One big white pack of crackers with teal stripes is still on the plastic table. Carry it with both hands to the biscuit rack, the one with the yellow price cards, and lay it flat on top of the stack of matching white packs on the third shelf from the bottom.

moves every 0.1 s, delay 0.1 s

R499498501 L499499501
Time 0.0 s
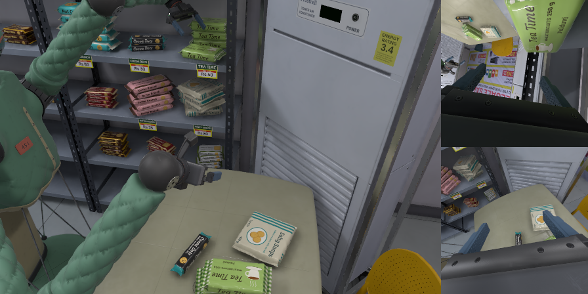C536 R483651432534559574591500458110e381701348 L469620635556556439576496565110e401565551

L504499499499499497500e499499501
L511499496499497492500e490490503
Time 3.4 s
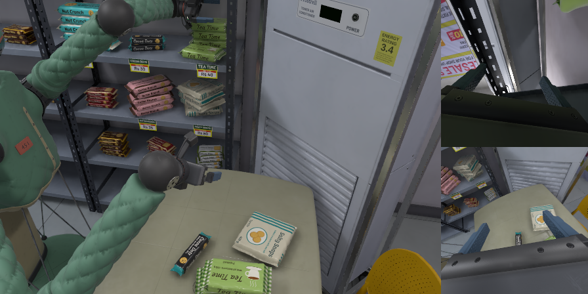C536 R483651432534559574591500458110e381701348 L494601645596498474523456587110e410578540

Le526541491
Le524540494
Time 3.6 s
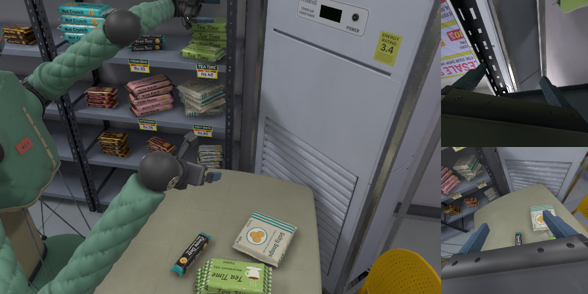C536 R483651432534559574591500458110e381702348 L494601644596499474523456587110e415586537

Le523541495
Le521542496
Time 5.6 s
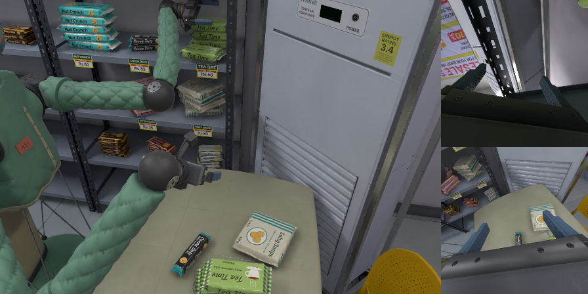C536 R483651432534559574591500458110e381701348 L493601636597499475522455586110e438648537

R499498501e504502504 L489497444514497498500e489549461
L490495446522498496500e489552467
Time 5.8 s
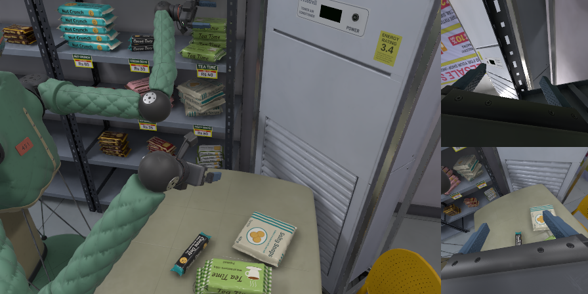C536 R483651431533559574591500458110e381702348 L490601624597500477520450584110e436653527

L490490451528498494500e492562485
L490493457530498493500e496580508
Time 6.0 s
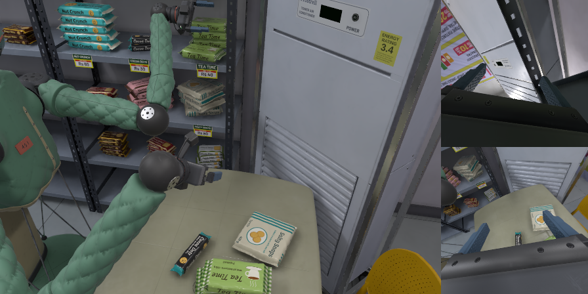C536 R483650431534559574591500458110e381701348 L489599615598501479517438577110e434663521

L494495463532498493500e499588533
R500497502 L496494468532498494500e499582551
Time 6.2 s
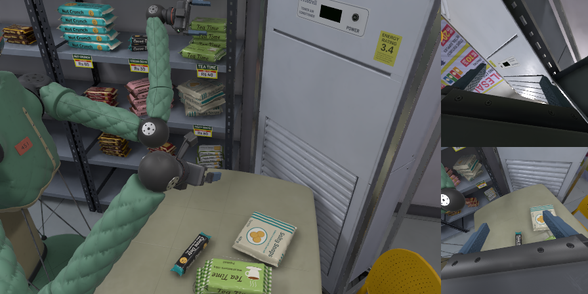C536 R483651432534559574591500458110e381702348 L486597603598500482511419558110e433678522

L496496476526499495500e497566551
L496497483519500496500e496547543
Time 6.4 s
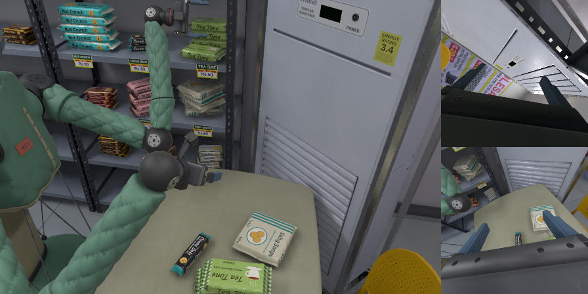C536 R483651432534559574591500458110e382701348 L486597597599501484507408539110e433695532

L496497490511500497500e496528527
R498499500
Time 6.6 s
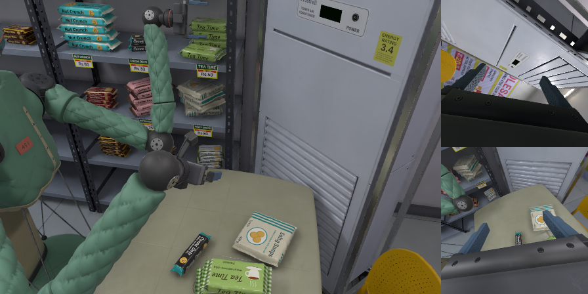C536 R483651432534559574591500458110e381701348 L485596593599500484505404527110e433704541

L499498501501501500500
hold
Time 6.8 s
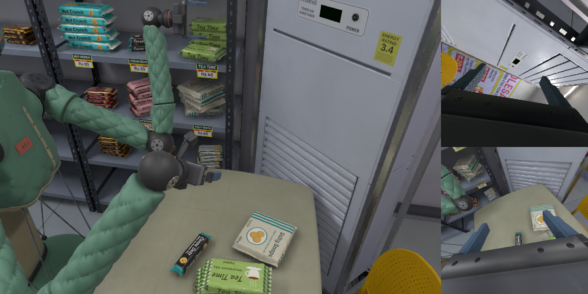C536 R483651432534559574591500458110e381701348 L485596592599500484504403526110e433706544

hold
hold
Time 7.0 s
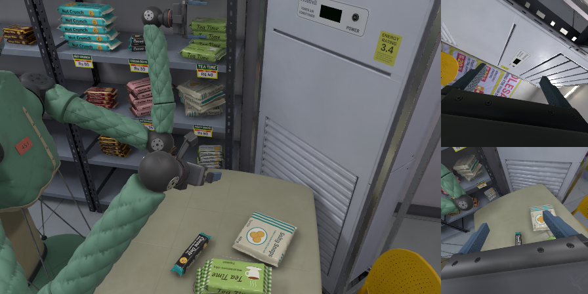C536 R483651432534559574591500458110e381701348 L485596592599500484505403525110e433706544

hold
hold
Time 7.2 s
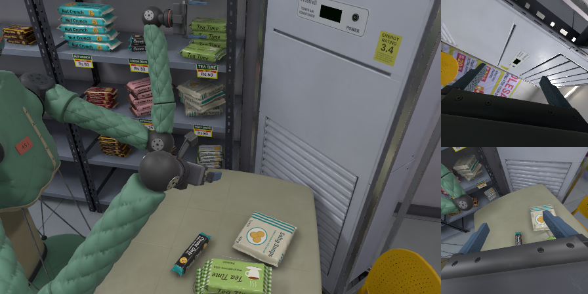C536 R483651432534559574591500458110e381701348 L485596593599500484505403526110e433706545

L499498502
hold
hold
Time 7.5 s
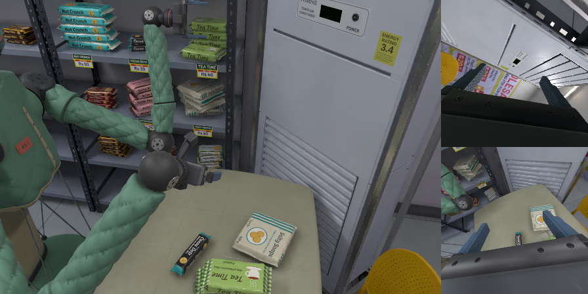C536 R483651432534559574591500458110e381701348 L485596593599500484505403525110e433706545

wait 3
Re501501503 Le496506497
R499499502
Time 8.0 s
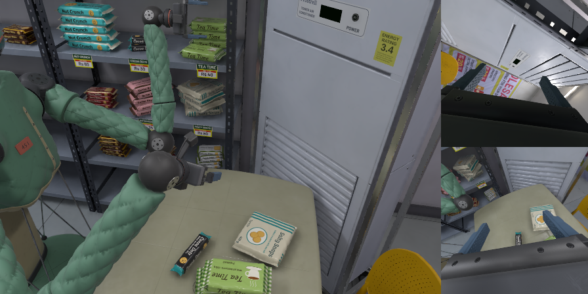C536 R483651432534559574591500458110e381701348 L485596593599500484505403526110e433706545

Re498497502 L498500502e493505495
Re497496501 Le492505494
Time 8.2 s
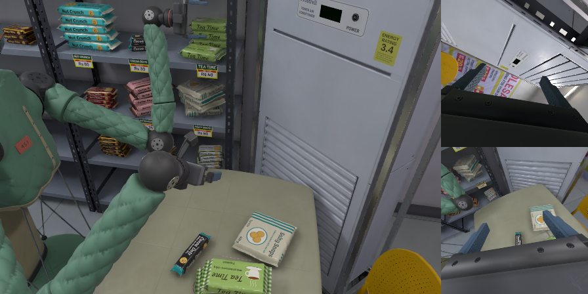C536 R483651432534559574591500458110e381701348 L485596593599500484505403526110e433705545

Re496494501 Le491503493
Re496495501 Le491505494
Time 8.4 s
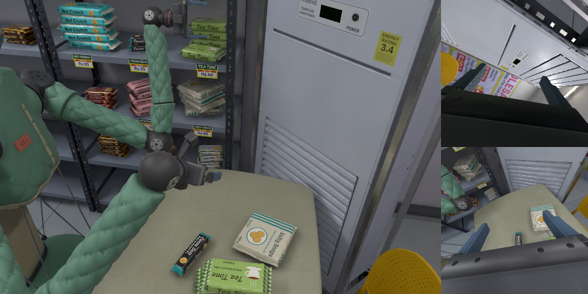C536 R483651432534559574591500458110e379699347 L485596593599500484504403526110e431705544

Re495493501 Le490504494
Re495493501 Le489503493
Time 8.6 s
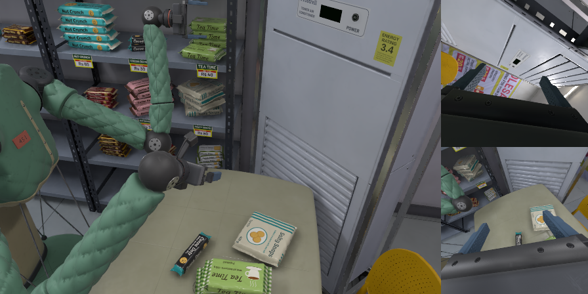C536 R483651432534559574591500458110e378698347 L485596593599500484504403526110e430705543

Re494492501 Le488503493
R499499501e494492501 Le487502493
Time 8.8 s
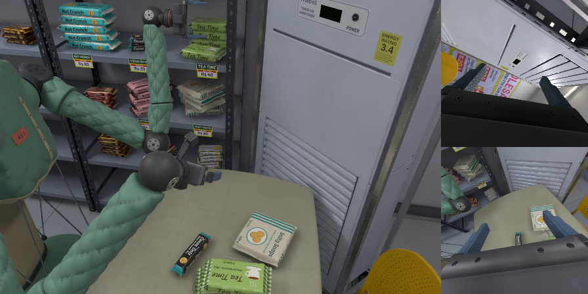C536 R483651432534559574591500458110e376696347 L485596593599500484504403525110e428705542

Re494491502 Le486502493
Re494491502 Le486501492
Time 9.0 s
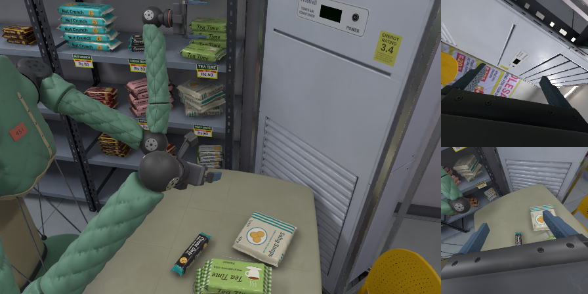C536 R483651432534559574591500458110e374693346 L485596593599500484504403525110e426704541

Re494490502 Le486501492
Re494490502 Le486500492
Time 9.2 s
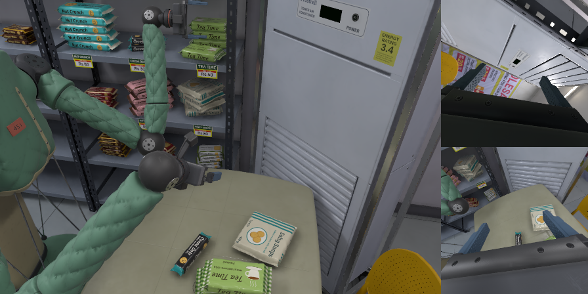C536 R483651432534559574591500458110e372691346 L485596593599500484504403526110e424703540

Re495490502 L499499501e485500493
Re495490503 Le485500493
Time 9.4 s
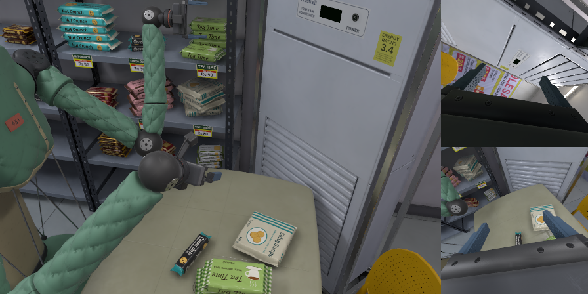C536 R483651432534559574591500458110e371688346 L485596593599500484504403525110e421703539

Re495490503 Le484499492
Re495490503 Le485498492
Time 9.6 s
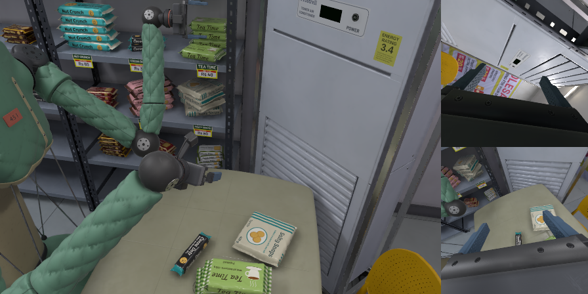C536 R483651432534559574591500458110e369686345 L485596593599500484504403525110e419702538

Re496491503 Le486499493
Re498493503 L499499502e488499494
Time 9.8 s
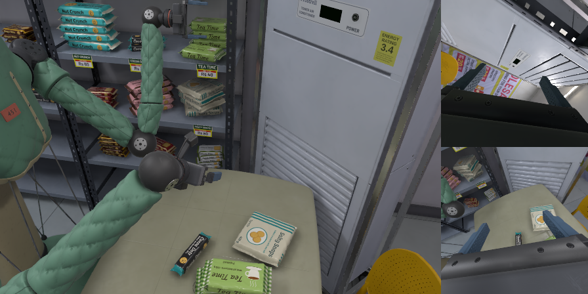C536 R483651432534559574591500458110e367683345 L485596593599500484504403525110e416701537

R499497501e499493503 Le489499495
Re500495503 Le490500495
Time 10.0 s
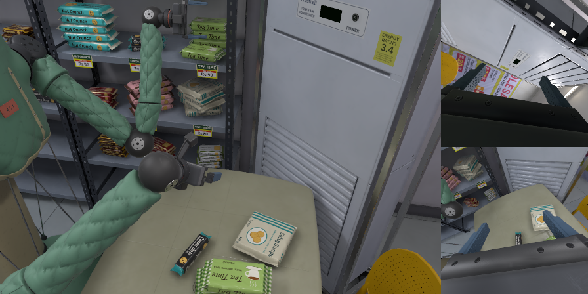C536 R483651432534559574591500458110e365681345 L485596593599500484504403525110e414700536

Re500496503 Le492499495
hold
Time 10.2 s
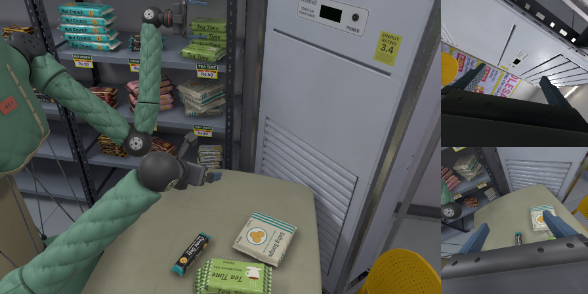C536 R483651432534559574591500458110e365680345 L485596593599500484505403525110e412699535

Re502498503 L498497501e495500497
hold
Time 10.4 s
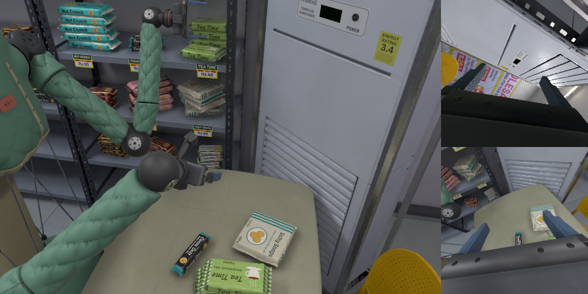C536 R483651432534559574591500458110e364679345 L485596593599500484505403525110e411699535

L499498502
hold
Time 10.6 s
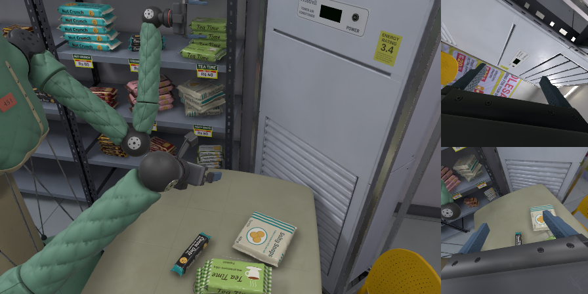C536 R483651432534559574591500458110e364678345 L485596593599500484505403525110e411698535

hold
hold
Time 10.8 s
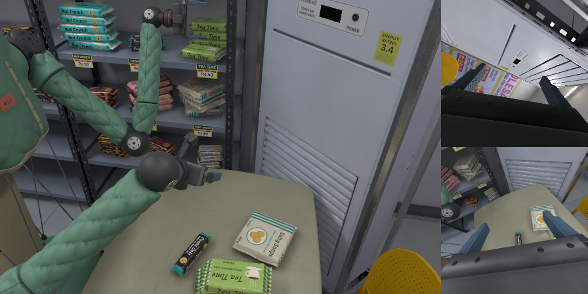C536 R483651432534559574591500458110e364678345 L485596593599500484505403525110e411699535

R502501502500501500500 L497505498505499498500e488520511
R505505503501503499500 L495513493511497497496e475538524
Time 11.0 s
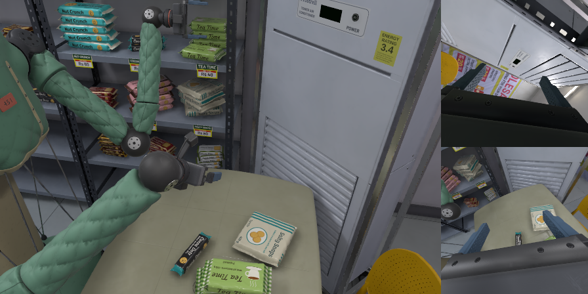C536 R483651432534559574591500458110e364678345 L485596593599500484504403525110e411699535

R509510505501504499500 L494526488518496495500e461551523
R512512505501505499500 L493532483524495494496e450553515
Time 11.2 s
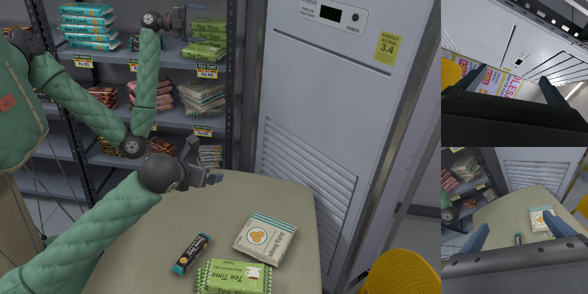C536 R484653432535558573590500457110e364679346 L485599591599500486502402518106e406706540

R516517505502507499500 L491540478529494494500e440556513
R519520505502508499500 L490542476532493494497e435553515
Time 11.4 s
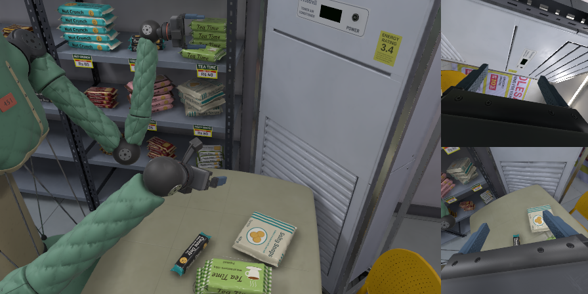C536 R488656433539557572588500453110e364681347 L483608586599497490497400496102e397717544

R521523506502508499500 L489544476532493494500e433550519
R521523507502508499497 L489544478532493495497
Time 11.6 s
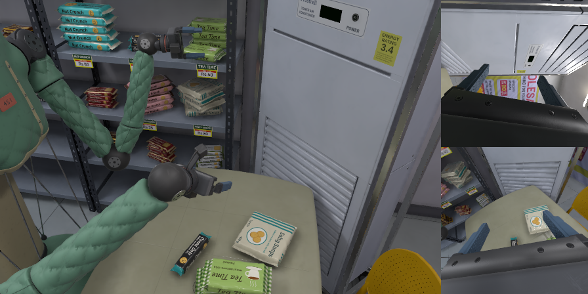C536 R492661434543556571585501448110e364683348 L481617581600495495493404472099e384728547

R521523508502508499500 L487543479531493496500
R521523507502508499500 L485544478532492497496
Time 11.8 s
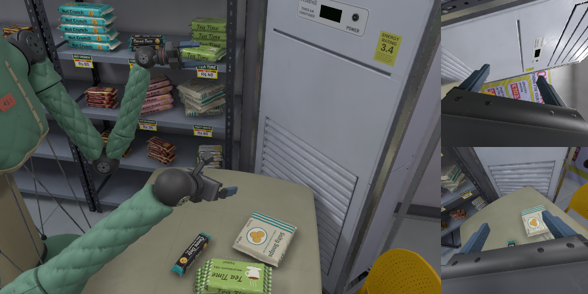C536 R497666435547554569582501443107e365686351 L479626576600492499492413451096e370737552

R520524507502507500500 L483545478533492498500
R520524507501506500500 L482545479533493498497
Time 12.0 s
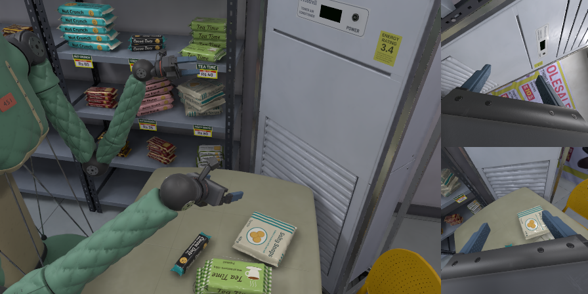C536 R502671436552553567579502439107e365689353 L476636571599490503495427431092e356744557

R520525507500506500500 L480546480533494499500
R520524508500506501497 L478546480532494500496
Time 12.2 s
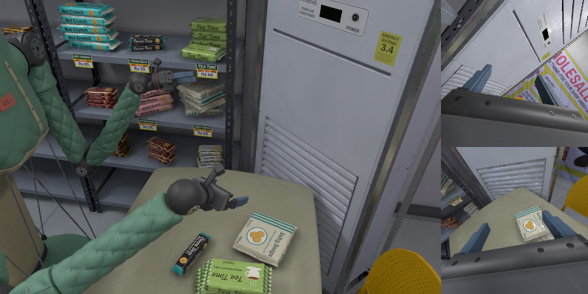C536 R506677438554553566576502435107e367692356 L472646567599488505498447415089e342749562

R519524507500505502500 L474546481532494501500e441509522
R519525507499504502500 L472546482532494501496e441506523
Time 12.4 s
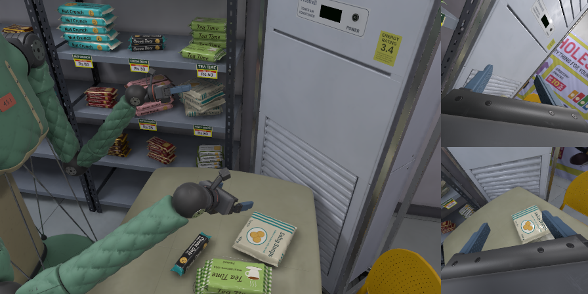C536 R511683439556553564574503432107e368694359 L467656562599486507502468405085e328752567

R518525507498503502500 L470545484532495502500e442502522
R517524508498503502500 L468546484531496503497e442499520
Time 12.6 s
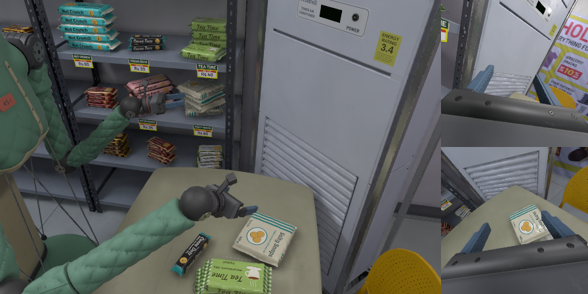C536 R515688440557554562572504431104e371695362 L461665558599485508507491401081e314754572

R518526509497503503500 L464547485531497503500e440496520
R517525508497502503500 L463545487530498503496e443494519
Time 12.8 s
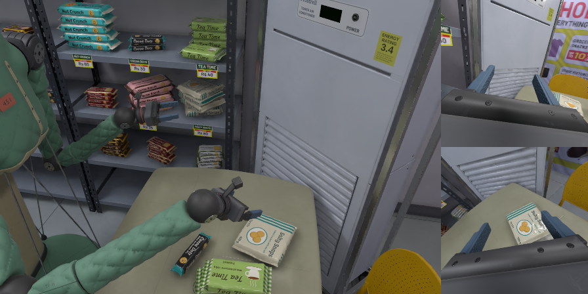C536 R518694442557556560570504429104e373696365 L454676555599486508510515402078e301753576

R517525509496501503500 L461544488530499503500e444490520
R517526508495500503500 L460543489529500503497e444487520
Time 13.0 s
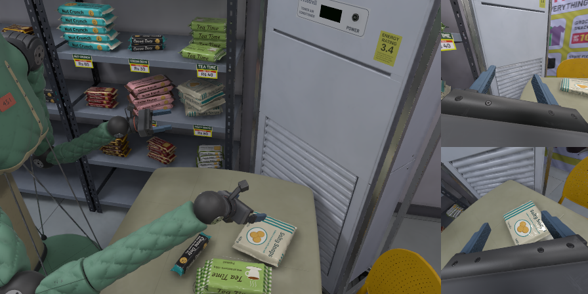C536 R522700443556559558570504428104e376697369 L446685552599487506511536407074e288752580

R517526509495500504500 L458543490528501504500
R516526508495499504497 L458542491527501504497
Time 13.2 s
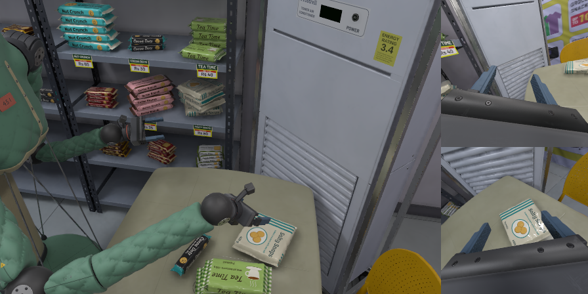C536 R526706445554562556570504428104e379697372 L438694549599488503509555417071e275749584

R516526508494499504500 L457541492527502503500
R515527508494499505500 L456541492526503502497
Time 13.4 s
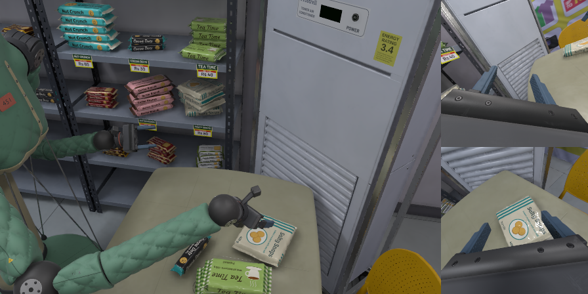C536 R530712447552566554570503429101e383697375 L429703548600490500507571430068e263745588

R515527509493498505500 L454541493526504502500
R514526508493498505500 L455539494524504502497e449473495
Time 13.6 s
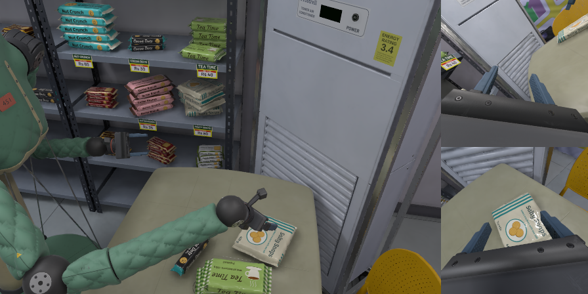C536 R533718448549570552571503429101e387696379 L419712546600492496505583445065e250740589

R513522508494498504500 L459535495522504501500e452474484
R511519506495498503500 L464530496519503501500e461476483
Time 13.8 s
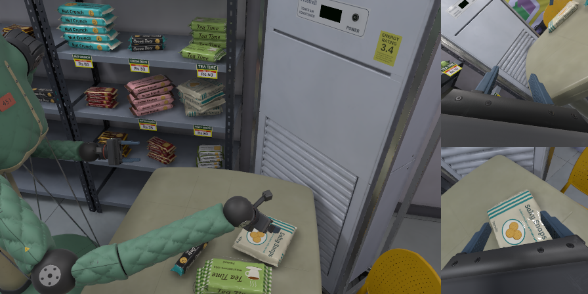C536 R536723450545574549572502431101e391695383 L410720544600495492502592460062e238733588

R510516506495498503500 L466528496518503501497e476480519
R509516506495498503500 L463530496519504500500e490481562
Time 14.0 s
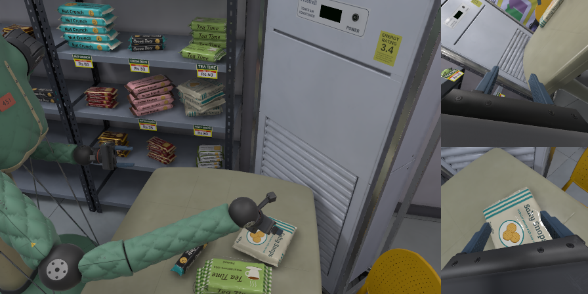C536 R539728451543577548573501432101e394694387 L403727543599497489500596473059e228728583

R509515507495498503500 L463530498519505499500e497481571
R507512506495499502500 L469524499515505499500e498484547
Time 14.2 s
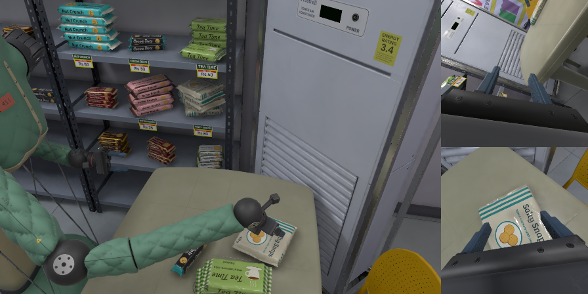C536 R540731451541579546574501433101e397693390 L397731542599498487500599483059e226723596

R504508503497499501500 L479516498510503499500e498490523
R502504499 L489507497e500497507
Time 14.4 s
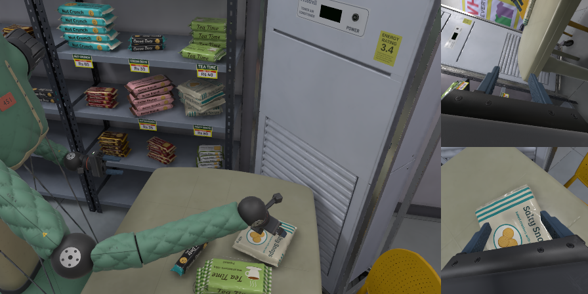C536 R542734453539581544575500433101e400692393 L391737543599499483500600495059e225719609

L496501499502500500500e500500499
hold
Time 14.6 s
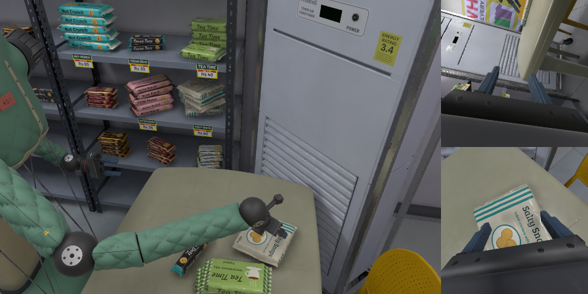C536 R543735453538582543575500434101e401691394 L388739542598499482501600499059e225717612

hold
hold
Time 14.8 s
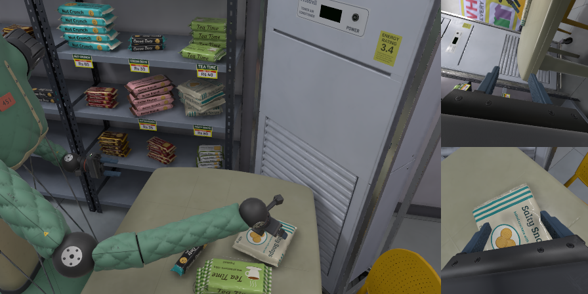C536 R543735453538582543575500434101e401691394 L388739542598499482501600500059e225717612

hold
R498497502 L500500500
